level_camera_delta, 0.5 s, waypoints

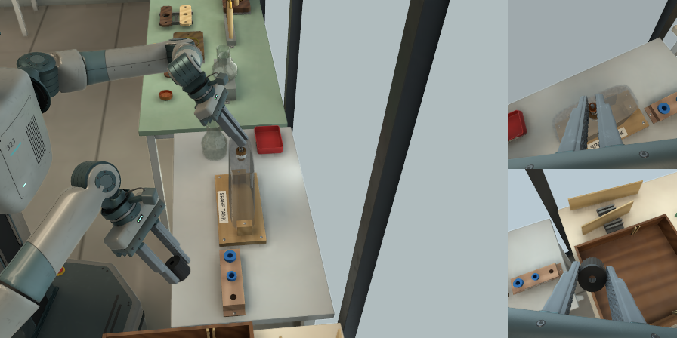R -150 908 651, 51 85 -14, -38 8 -92, 40. L -25 979 1143, 57 81 -12, -21 0 -98, 13. Camera 1272, 1 69 72, 100 -1 0

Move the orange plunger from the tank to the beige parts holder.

R500500500500500500488 L498470447500509500496
